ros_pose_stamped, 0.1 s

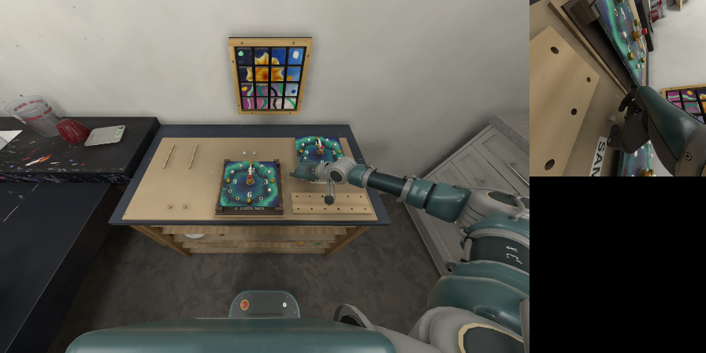R 576 -169 828, 46 -11 -88, 24 97 0, 16, tips 18 26 106, 17 69 108, 6 44 74, -10 40 66, -21 39 60. Base. Head 0 54. Camera 127 -5 1454, 59 0 -81, 0 -100 0
pose: {position: {x: 0.5756, y: -0.1694, z: 0.8276}, orientation: {x: 0.119, y: 0.963, z: -0.027, w: 0.241}}
gripper: {position: 0.0157}
thumb: {thumb_x: 0.0175, thumb_y: 0.0255, thumb_z: 0.1065}
index: {index_x: 0.0173, index_y: 0.0688, index_z: 0.1078}
middle: {middle_x: 0.0061, middle_y: 0.0436, middle_z: 0.0738}
ring: {ring_x: -0.0099, ring_y: 0.0401, ring_z: 0.0657}
little: {little_x: -0.0214, little_y: 0.0390, little_z: 0.0596}
base: {forward: 0.0000, left: 0.0000, turn_left: 0.000}
head: {pan: -0.001, tilt: 0.941}

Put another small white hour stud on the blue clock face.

pose: {position: {x: 0.5760, y: -0.1687, z: 0.8219}, orientation: {x: 0.119, y: 0.963, z: -0.027, w: 0.241}}
gripper: {position: 0.0168}
thumb: {thumb_x: 0.0176, thumb_y: 0.0247, thumb_z: 0.1069}
index: {index_x: 0.0171, index_y: 0.0695, index_z: 0.1082}
middle: {middle_x: 0.0061, middle_y: 0.0437, middle_z: 0.0734}
ring: {ring_x: -0.0099, ring_y: 0.0401, ring_z: 0.0660}
little: {little_x: -0.0211, little_y: 0.0391, little_z: 0.0599}
base: {forward: 0.0001, left: 0.0001, turn_left: 0.000}
